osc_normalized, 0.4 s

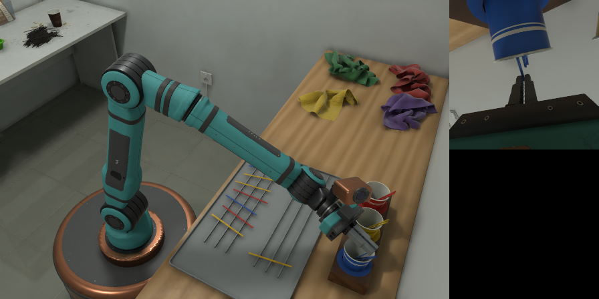R 815 346 151, 98 4 -21, -4 100 -1, 5. Camera 1030 -277 977, -59 46 -67, 61 79 0

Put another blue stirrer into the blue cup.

[0.002, -0.002, -0.025, 0.000, 0.000, 0.000, 0.88]
